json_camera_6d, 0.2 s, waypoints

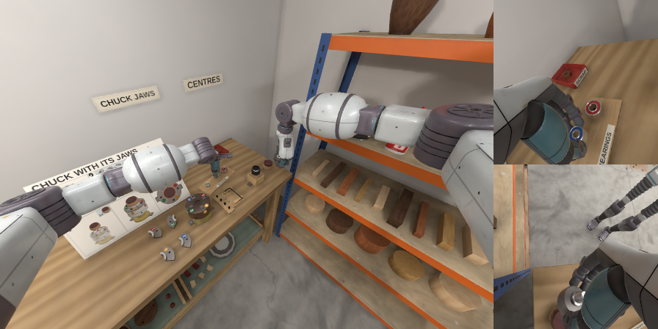R 167 -42 839, -14 26 95, 7 96 -26, 42, tips 21 26 153, 33 88 154, 9 88 155. L -164 40 863, 1 76 65, 18 64 -75, 22, tips 22 -36 153, 34 -78 154, 8 -78 154. Base. Head 2 40. Camera 644, 0 -76 -65
{"right": {"position": [0.167, -0.042, 0.839], "rotation": [0.988, -0.034, 0.152, 0.073, 0.964, -0.255], "gripper": 0.042, "thumb": [0.021, 0.026, 0.153], "index": [0.033, 0.088, 0.154], "middle": [0.009, 0.088, 0.155]}, "left": {"position": [-0.164, 0.040, 0.863], "rotation": [0.984, -0.122, 0.130, 0.179, 0.638, -0.749], "gripper": 0.022, "thumb": [0.022, -0.036, 0.153], "index": [0.034, -0.078, 0.154], "middle": [0.008, -0.078, 0.154]}, "base": [0.000, 0.000, 0.000], "head": [0.027, 0.705]}

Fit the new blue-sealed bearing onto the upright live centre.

{"right": {"position": [0.167, -0.042, 0.838], "rotation": [0.988, -0.034, 0.152, 0.073, 0.964, -0.255], "gripper": 0.027, "thumb": [0.023, 0.049, 0.148], "index": [0.032, 0.076, 0.151], "middle": [0.009, 0.078, 0.152]}, "left": {"position": [-0.164, 0.029, 0.853], "rotation": [0.984, -0.121, 0.131, 0.178, 0.636, -0.751], "gripper": 0.007, "thumb": [0.023, -0.057, 0.147], "index": [0.032, -0.066, 0.151], "middle": [0.008, -0.068, 0.150]}, "base": [0.000, 0.000, 0.000], "head": [0.027, 0.705]}
